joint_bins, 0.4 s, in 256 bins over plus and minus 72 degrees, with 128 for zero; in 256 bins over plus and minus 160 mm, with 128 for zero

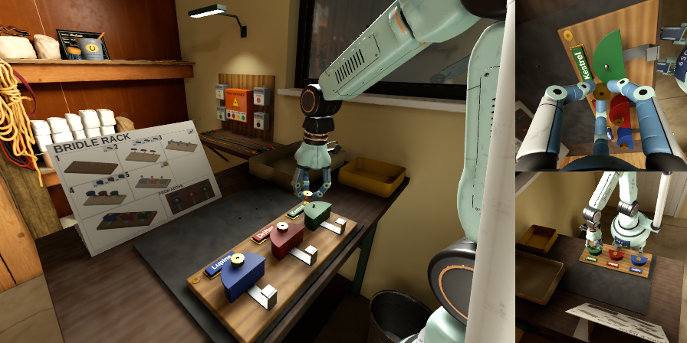R joints 7 -5 119 2 52 -156, 354 -37 123, 4 1 -100, -85 53 -3, 22, tips 0 -18 146, 16 9 146, -17 10 146. Torso joints 132. Base. Camera -48 410 446, 75 -52 -41, -56 -83 0

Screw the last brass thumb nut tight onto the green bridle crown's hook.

134 129 128 129 129 111 13 128 128 128 128 128 128 128 128 128 128 128 128 128
